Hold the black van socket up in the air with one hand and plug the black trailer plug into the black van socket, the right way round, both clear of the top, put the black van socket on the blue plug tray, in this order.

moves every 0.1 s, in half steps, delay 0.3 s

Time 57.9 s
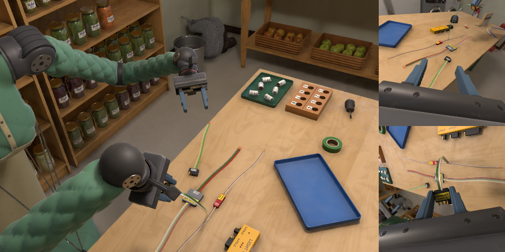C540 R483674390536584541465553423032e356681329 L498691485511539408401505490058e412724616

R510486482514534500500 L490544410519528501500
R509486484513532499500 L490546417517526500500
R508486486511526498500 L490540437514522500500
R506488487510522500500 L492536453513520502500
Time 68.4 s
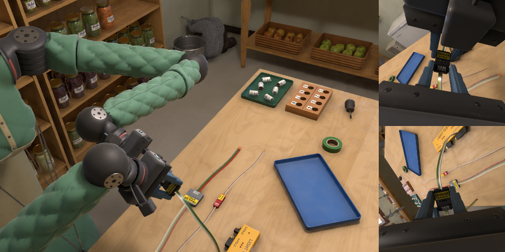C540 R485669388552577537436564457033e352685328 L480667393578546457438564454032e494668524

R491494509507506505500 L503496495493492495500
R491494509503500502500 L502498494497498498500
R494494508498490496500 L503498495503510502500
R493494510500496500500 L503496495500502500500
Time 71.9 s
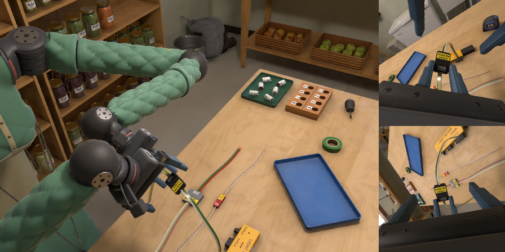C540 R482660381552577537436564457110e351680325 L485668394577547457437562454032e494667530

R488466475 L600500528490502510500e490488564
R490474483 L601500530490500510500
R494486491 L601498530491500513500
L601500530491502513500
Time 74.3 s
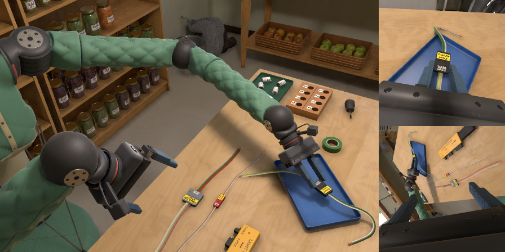C540 R478646370552577537436564457110e348672320 L586713423547559434418501443032e485675562

hold
L497498500
hold
hold
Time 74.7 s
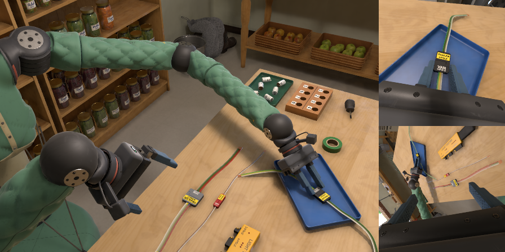C540 R478646370552577537436564457110e348672320 L586719423547559434418501443032e485677562

L496496499500500500532
hold
hold
hold
L497494500
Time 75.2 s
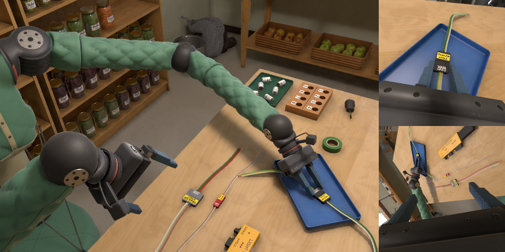C540 R478646370552577537436564457110e348672320 L586719423547558433418500443053e485677562

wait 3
L495486504
L490468510
L486444517
L479426522
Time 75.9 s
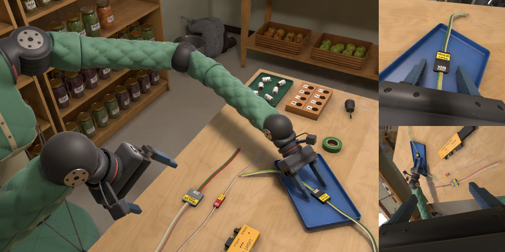C540 R478646370552577537436564457110e348672320 L586719423546559434418500443064e485676562

L478420524500500500540
L479418527500500500540
L479426522500500500540
L483436520e500476510
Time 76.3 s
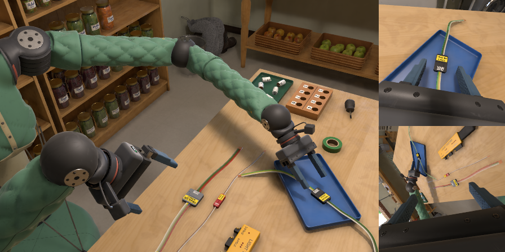C540 R478646370552577537436564457110e348672320 L583707427547558434418501443064e484671568

L487450515e503486500
L489458512e503494495
L491476506e503502492
L496486502
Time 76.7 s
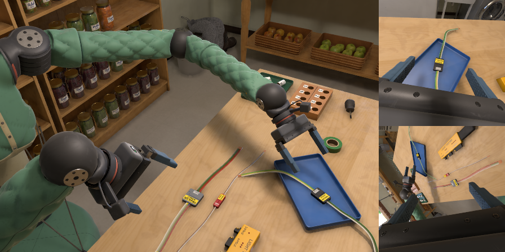C540 R478646370552577537436564457110e348672320 L580693431547558434418501443109e483665574

L497494500
hold
hold
hold
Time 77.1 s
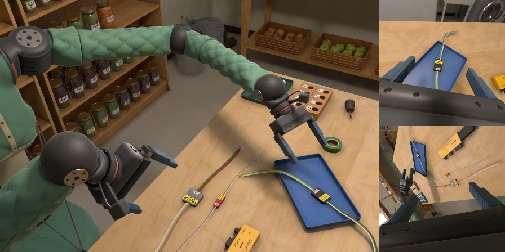C540 R478646370552577537436564457110e348672320 L579689433547558434418500443109e483664575

hold
hold
hold
hold
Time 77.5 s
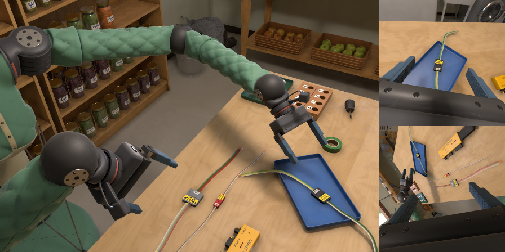C540 R478646370552577537436564457110e348672320 L579689433547558434418500443109e483664575

hold
hold
hold
hold
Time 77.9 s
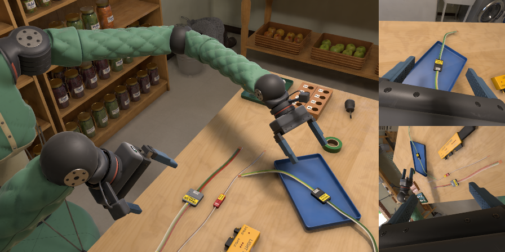C540 R478646370552577537436564457110e348672320 L579689433547558434418500443109e483664575

done
